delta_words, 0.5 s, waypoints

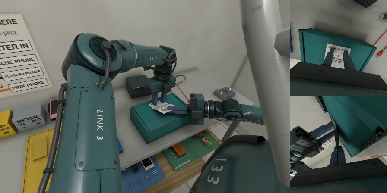R 116 388 415, -95 23 21, 16 94 -30, 0. L 75 406 481, -1 100 1, 86 0 50, 30. Base. Camera 499, 2 62 78, 100 -4 0

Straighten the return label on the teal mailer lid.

R right 2 down 8 near 3 tipaway 0 close 1 L down 9 tipaway 0 B500500500
